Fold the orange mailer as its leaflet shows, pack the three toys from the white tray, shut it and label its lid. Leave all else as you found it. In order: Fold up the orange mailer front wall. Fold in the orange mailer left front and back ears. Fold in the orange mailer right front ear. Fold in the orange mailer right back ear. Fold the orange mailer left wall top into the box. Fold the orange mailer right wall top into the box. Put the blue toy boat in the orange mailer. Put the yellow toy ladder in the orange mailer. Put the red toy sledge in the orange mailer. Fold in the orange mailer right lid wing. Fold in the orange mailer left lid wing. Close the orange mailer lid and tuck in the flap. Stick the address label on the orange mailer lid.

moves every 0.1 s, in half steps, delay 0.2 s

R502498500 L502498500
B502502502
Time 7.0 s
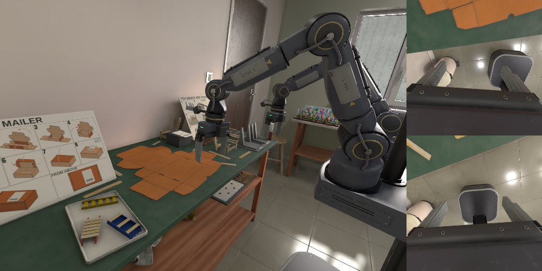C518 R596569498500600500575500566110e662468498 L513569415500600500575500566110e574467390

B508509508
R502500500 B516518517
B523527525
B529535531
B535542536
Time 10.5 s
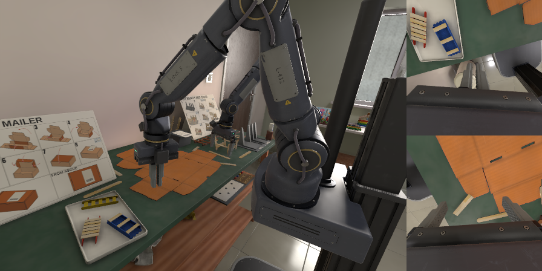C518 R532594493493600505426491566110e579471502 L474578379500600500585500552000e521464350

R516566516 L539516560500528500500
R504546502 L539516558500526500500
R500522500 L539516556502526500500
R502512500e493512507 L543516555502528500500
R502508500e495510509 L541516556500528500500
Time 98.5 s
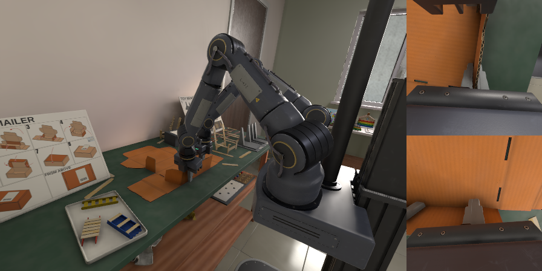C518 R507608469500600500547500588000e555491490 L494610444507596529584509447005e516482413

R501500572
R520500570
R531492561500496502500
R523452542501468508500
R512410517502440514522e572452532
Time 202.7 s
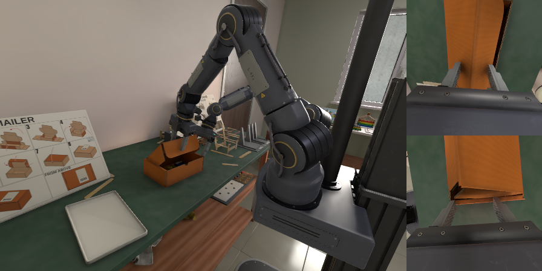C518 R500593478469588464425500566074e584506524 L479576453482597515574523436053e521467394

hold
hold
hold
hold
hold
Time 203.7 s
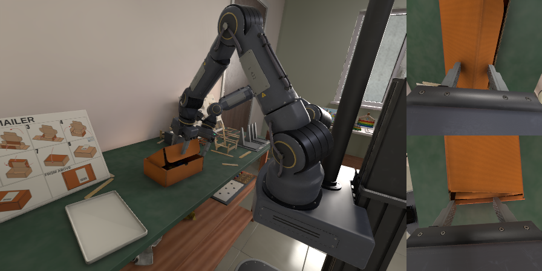C518 R500593478468588464425500566074e584506524 L480580452477595519572530437053e522467395

L507526493509500511505
L507522493500500500500
R508508501 L507518493493500489500
R520478516 L509516491483498480500
R532442532504500500460 L509512489479498474500
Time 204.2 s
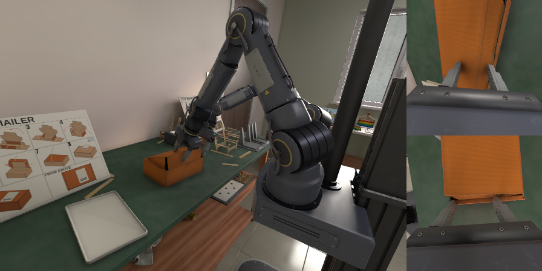C518 R500593478468588464425500566074e583506524 L482586450470592526569540440052e527467401

R522428550514506502460 L511510491477500473500
R509438561529510505460 L509510493476500471500
R492456571543516507500 L507514495477500473500
R481470577553522508460e483422440 L503516496479500474500
R477474577559524509500e470432433 L503518496483500480500
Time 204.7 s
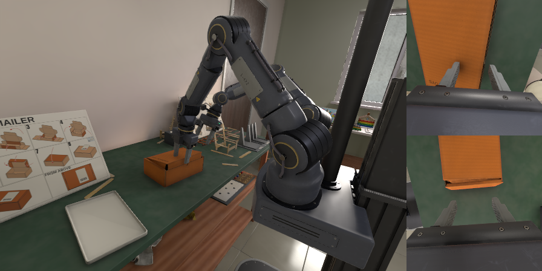C518 R504579491465592479428488569063e593493521 L484589449493600506575510435058e516472398

R477474577560522511500 L502512496488500485500
R479484579558522511500 L502480496493500493500
R479496581558524511500 L494448499500500496512
R479504581558524509500 L464448504509500495500
R477506579558522509500e425538481 L432468506517500492500
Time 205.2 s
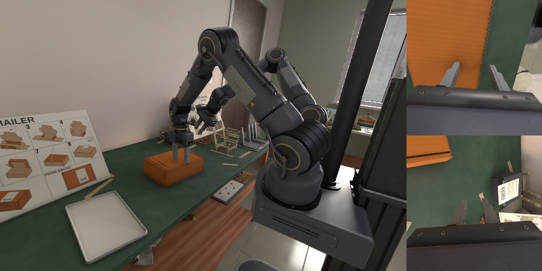C518 R498574513459584536446446564030e585477504 L484588448507600494575491435058e510479401

R473516576552518510500 L412486506525498489500
R470526568539514507500 L408494507527498489500
R468540554521508504500 L406498507529498488500
R471548542508504501500 L410498509527498489500
R483532522 L448498504515500494500
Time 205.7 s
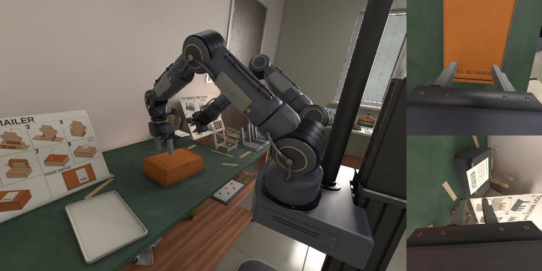C518 R491578533463557574460419542030e567486499 L464582451516598513575497434070e501484392

R497510506 L486498500506500499500
R504500500
hold
L502500502500500500500
hold
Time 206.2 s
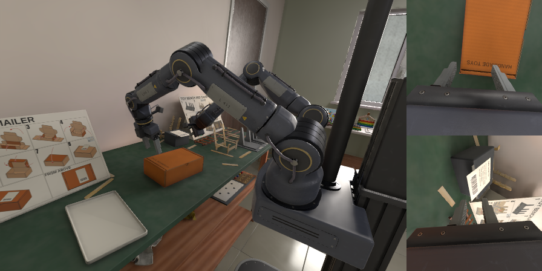C518 R488584538464555575460418541030e561493500 L454582451520595523576500435070e493493388

R495506507500496500500
R482518518500492500500
R475528527500490500500
R477526525
R481520522
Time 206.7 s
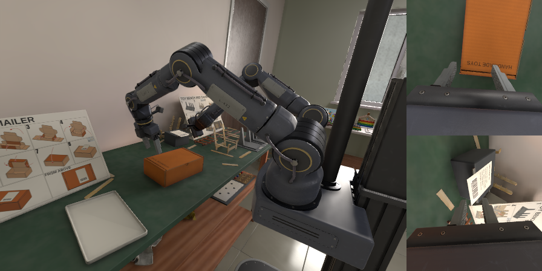C518 R485587540461556574459418540030e561495501 L454582451520595523576500435070e493493388

R480518519
R484512514 L502498498
R495498507
R500486502500498502470
R502480500
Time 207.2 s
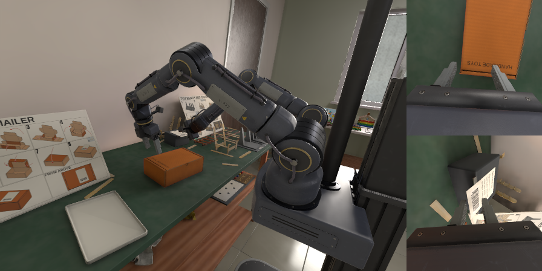C518 R479592546460556573458418539030e557503503 L454582451520595523576500435070e493493388

R500484500500500500500
hold
hold
hold
R500490500
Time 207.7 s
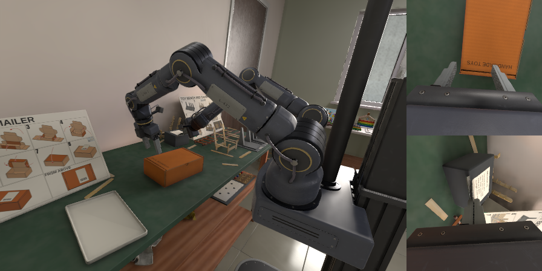C518 R479589546460555573458418539000e558501503 L454582451520595523576500435070e493493388

R496470502
R495450507
R493442507
R493434507
R495430507
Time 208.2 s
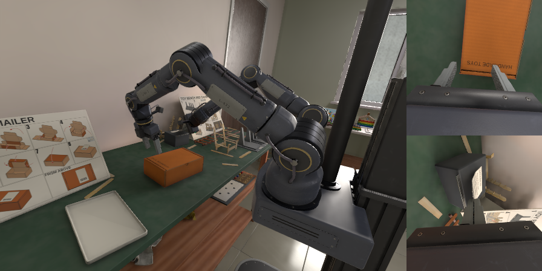C518 R478582547460555573458418539000e560498502 L454582451520595523576500435070e493493388

R498446504e516480502
R500474500
R500492502
hold
hold
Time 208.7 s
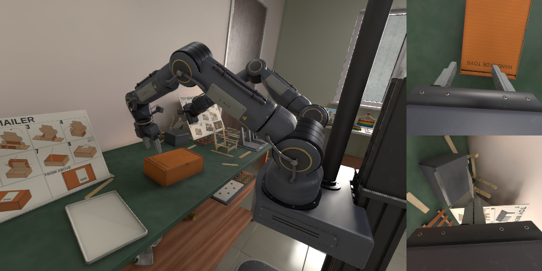C518 R477570548460555573458418539000e564491501 L454582451520595523576500435070e493493388

R506498451
R510496402
R510494382
R511498386
R510498384
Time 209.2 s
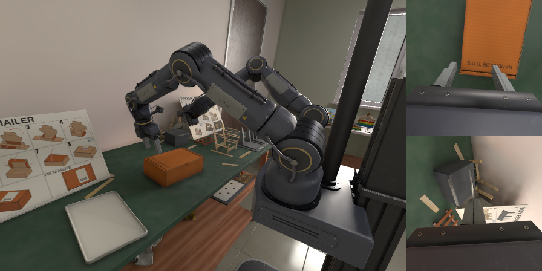C518 R478569535459555573458418539000e563488498 L454582451520595523576500435070e493493388

R512498386e479494460
R513498390e477498460
R511498390e474498455
R511498386e472500449
R511498388e474504449
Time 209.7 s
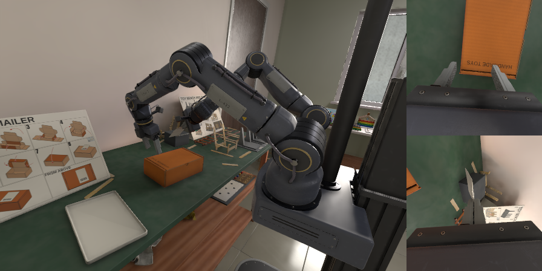C518 R480569504460555573458418539000e558485487 L454582451520595523576500435070e493493388

R511498388
R511500390
R511500390
R512506398
R512528428
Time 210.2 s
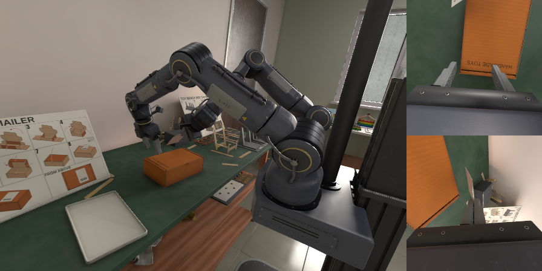C518 R482569473460555573458418539000e551485471 L454582451520595523576500435070e493493388

R512552464
R514558486e475538489
R515550488
R513542490
R511536491
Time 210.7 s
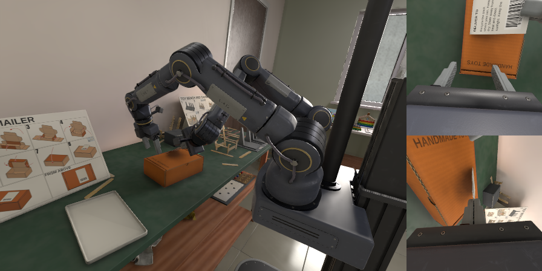C518 R485579459460555573458418539000e544491460 L454582451520595523576500435070e493493388

R509532495
R508528497
R506516499
R504504500
hold
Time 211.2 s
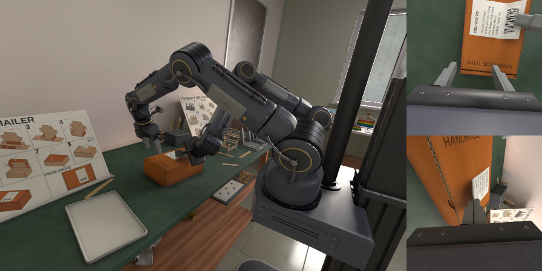C518 R487589457460555573458418539000e541498457 L454582451520595523576500435070e493493388

hold
hold
L533504536489502511500
L563508571481504524500
L575508586475504529500
L570510578477502529500
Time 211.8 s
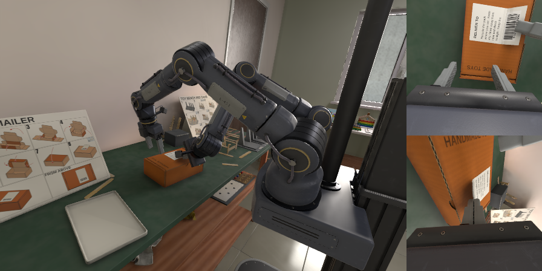C518 R487589457460555573458418539000e540498457 L458583456515597519575501434070e495492391

L551530556484502520500e552504580
L532546532491502511500e527520559
L514538514497500506500e506522530
L504520503e497514510
L504514500500500500500
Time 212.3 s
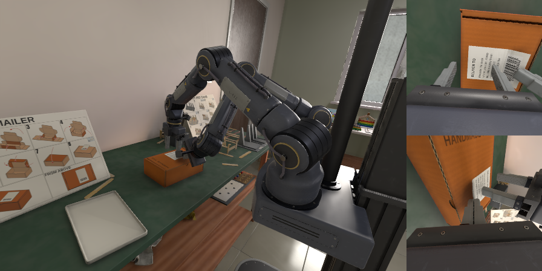C518 R487589457460555573458418539000e540498457 L472591472497600503573505432070e509490413

R502498500500500500514 L502512498
R500496500
R500494500
hold
R504492498
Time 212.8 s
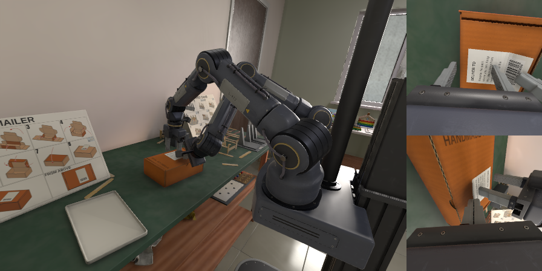C518 R487589457460556573458418540001e540498458 L472592472497600503573504432070e509492414

R522476481
R542462465 L502508500
R548466480 L502492498
R545482505e514478514 L504472498500500500500
R540488515e511484521 L502454500
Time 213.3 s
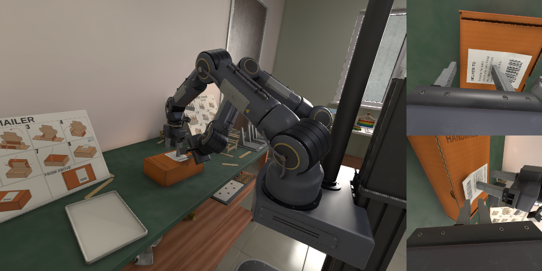C518 R492584453459556573458418539014e542494456 L472592472497600503573504432070e509492414

R541486519498498500500 L506452497500500500500
R542484533482492500500 L522470481
R542480547464486502500 L538492467
R541476554458482503500 L538510467
R541476554456480503500 L529522474
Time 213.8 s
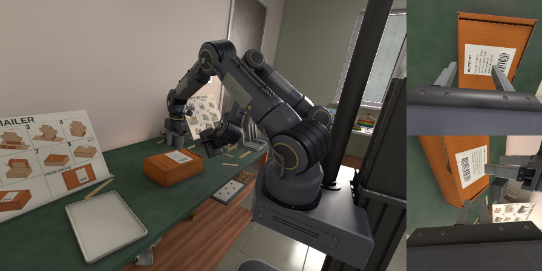C518 R503580459456562565457422545014e549486464 L475584469497600503573504432070e511486411

R540476552456480503500 L518534484
R538478548458482501540 L509536493
R525482539459486495540 L503528496
R508482531460486489540 L502516498
R497480527464488488540e569498536 L502510498
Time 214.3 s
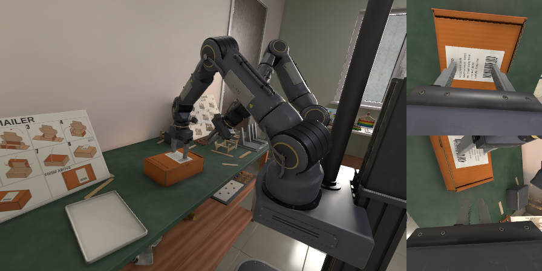C518 R514574474447580527449444565014e580470492 L480592464497600502573503432070e512483409

R493480527465490490540e559524559 L500508498
R495482527464488488500e552548578 L500512498
R495482527464488488500e544562581 L502516498
R498486516473490493500e529548555 L502518498
Re511522523
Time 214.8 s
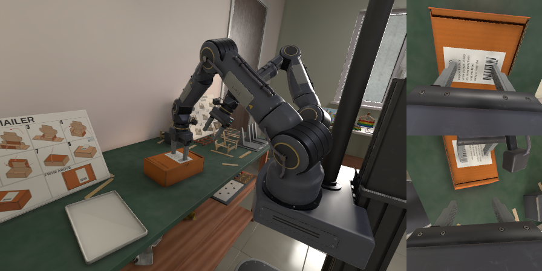C518 R513569482454589493437473573070e600472506 L480593464498600502573503432070e511485410

L502498496
R500500498 L502468496
L497440488502500500500
L491428475506500497500
L476440451513500494500
